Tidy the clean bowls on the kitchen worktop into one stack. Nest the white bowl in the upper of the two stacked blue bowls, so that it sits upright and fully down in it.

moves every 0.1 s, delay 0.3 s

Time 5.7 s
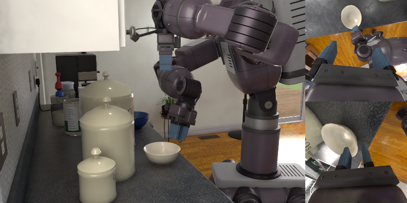C513 R517595503473594478573534559030e514544598 L509531500500600499505501600094e554501428

hold
hold
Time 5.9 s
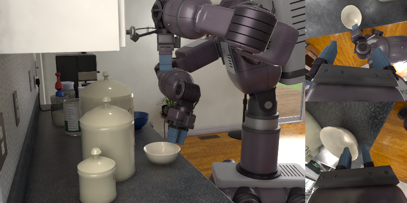C513 R516598502473594479575534557030e515545597 L509531500500600499505501600094e554501428

R500500500
R500500500500500500470
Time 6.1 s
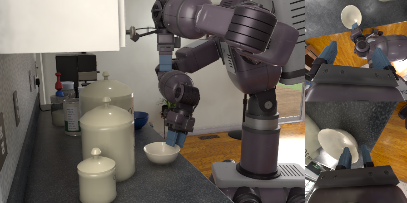C513 R515600501473594479575534557030e516546596 L509531500500600499505501600094e554501428

hold
hold
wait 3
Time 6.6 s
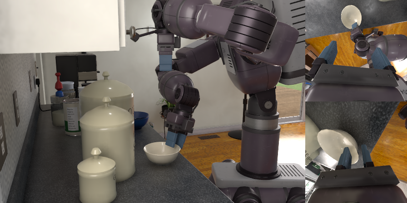C513 R515601501473594479575534557030e516546596 L509531500500600499505501600094e554501428

hold
hold
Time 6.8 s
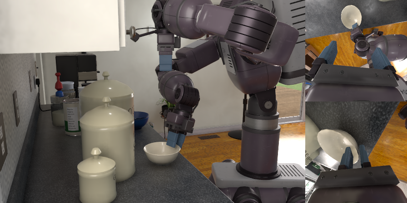C513 R515601501473594479575534557014e516546596 L509531500500600499505501600094e554501428

hold
hold
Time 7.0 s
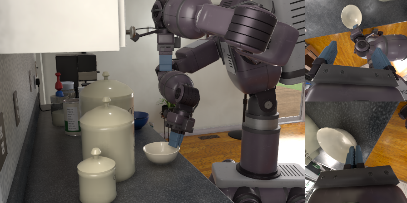C513 R515600501473594479575535557002e516546596 L509531500500600499505501600094e554501428

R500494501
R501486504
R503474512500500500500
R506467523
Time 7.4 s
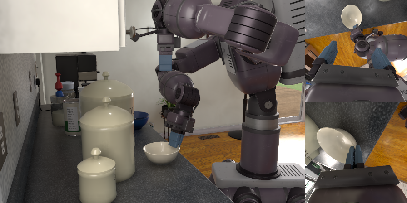C513 R515600501472594479575535557002e516546596 L509531500500600499505501600094e554501428

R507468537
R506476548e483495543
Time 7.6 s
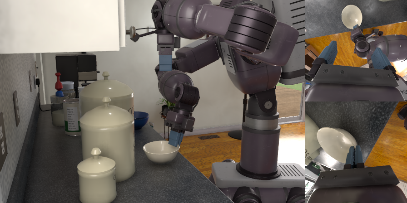C513 R515599502473594480575533557002e515545596 L509531500500600499505500600094e554501428

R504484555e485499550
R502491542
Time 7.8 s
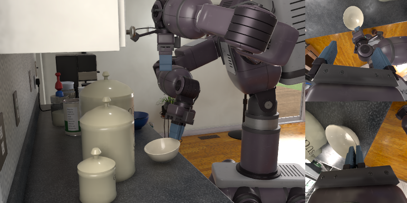C513 R517592506473594479575534557005e512543600 L509531500500600500505500600094e554501428

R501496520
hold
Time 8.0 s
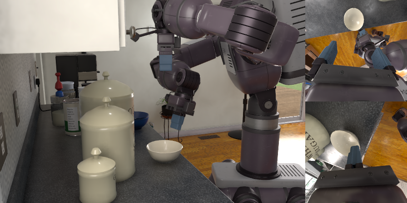C513 R518586515473594479575534557000e509541608 L509531500500600500505500600094e554501428

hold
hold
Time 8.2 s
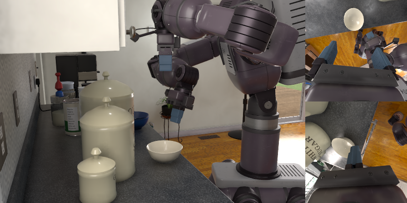C513 R518584524473594479575535557000e506541617 L509531500500600499505501600094e554501428

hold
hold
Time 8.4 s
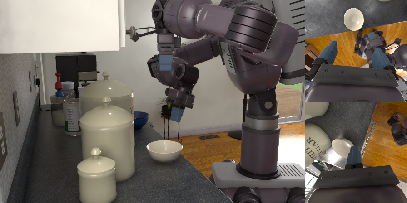C513 R518584525473594479575534557000e506541618 L509531500500600500505500600094e554501428

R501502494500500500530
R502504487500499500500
